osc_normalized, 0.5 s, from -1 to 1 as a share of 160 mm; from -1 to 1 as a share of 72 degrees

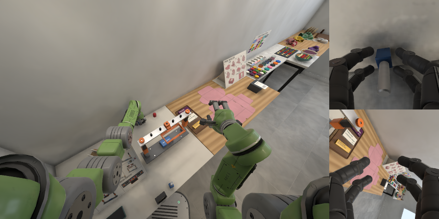R 458 -196 1250, 87 -1 -50, 50 2 87, 45, tips 18 -31 147, 18 31 147, -18 31 147, -18 -30 147. L 649 258 828, 15 8 -98, -46 89 0, 34, tips 18 26 147, 18 -25 147, -18 -25 146, -18 25 146. Base. Camera 111 5 1665, 63 4 -77, 7 -100 0

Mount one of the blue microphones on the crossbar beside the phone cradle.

[-0.002, 0.000, 0.001, 0.000, 0.000, 0.000, 0.28, 0.000, 0.000, 0.000, 0.000, 0.000, 0.000, 0.000, 0.000, 0.000, 0.000, 0.000, 0.000, -0.002, -0.001, 0.001, 0.000, 0.000, 0.000, 0.68, 0.000, -0.052, 0.000, 0.000, 0.046, 0.002, 0.000, 0.049, 0.000, 0.000, -0.039, 0.000, 0.000, 0.000, 0.000]
